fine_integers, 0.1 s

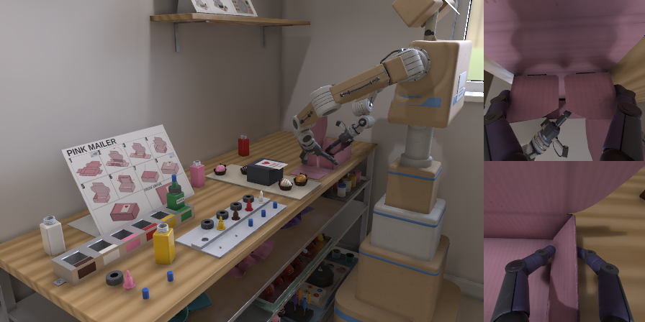R 435 -92 35, 73 0 -68, 0 -100 0, 26, tips 0 -22 146, 0 21 147. L 402 116 32, 0 -71 -70, 100 0 0, 126, tips 0 81 141, 0 -88 138. Base. Camera -286 1677 578, 56 -77 -31, -81 -58 -1
43534,-9178,3541,28799,18,12546,2593,0,-2196,14623,0,2056,14690,40204,11647,3240,17525,17612,-7316,12610,0,8087,14143,0,-8787,13769,0,0,0

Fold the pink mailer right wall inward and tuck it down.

43589,-9304,3423,28788,2,12534,1226,0,-1398,14375,0,857,14290,40219,11674,3253,17520,17607,-7296,12610,0,7237,14543,0,-7637,14319,3,0,0
